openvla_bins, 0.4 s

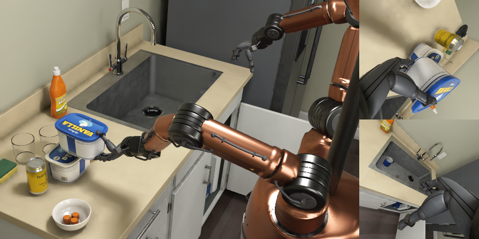R 233 -203 1788, -7 83 55, -63 -46 62, 81, tips 13 -10 103, 18 89 104, 3 90 105, -11 90 102. L -275 77 1592, -83 -47 30, 23 -77 -60, 81, tips 10 2 105, 19 -104 97, 3 -102 101, -12 -101 97. Camera 1138, 7 -83 -55

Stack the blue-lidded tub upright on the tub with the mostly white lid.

128 128 128 128 128 128 255 128 128 128 128 128 128 128 128 128 128 128 128 116 123 135 126 129 129 245 128 128 128 128 128 128 128 128 128 128 128 128
